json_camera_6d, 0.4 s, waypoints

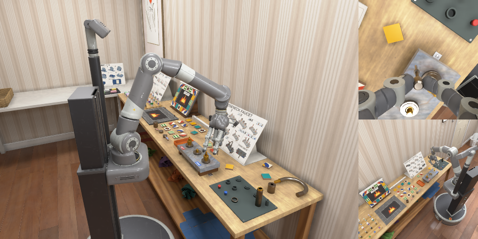R 217 133 1353, -2 94 34, -58 27 -77, 9, tips 0 -18 176, 30 99 175, 0 15 178, -30 100 175. Base. Camera 822, -1 -92 -39
{"arm": {"position": [0.217, 0.133, 1.353], "rotation": [0.817, 0.211, -0.537, -0.577, 0.270, -0.771], "gripper": 0.009, "thumb": [0.000, -0.018, 0.176], "index": [0.030, 0.099, 0.175], "middle": [0.000, 0.015, 0.178], "ring": [-0.030, 0.100, 0.175]}, "base": [0.000, 0.000, 0.000]}

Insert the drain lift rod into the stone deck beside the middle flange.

{"arm": {"position": [0.157, 0.104, 1.445], "rotation": [0.817, 0.216, -0.534, -0.576, 0.270, -0.772], "gripper": 0.000, "thumb": [0.000, -0.008, 0.172], "index": [0.030, 0.098, 0.175], "middle": [0.000, 0.001, 0.172], "ring": [-0.030, 0.100, 0.175]}, "base": [0.000, 0.000, 0.000]}
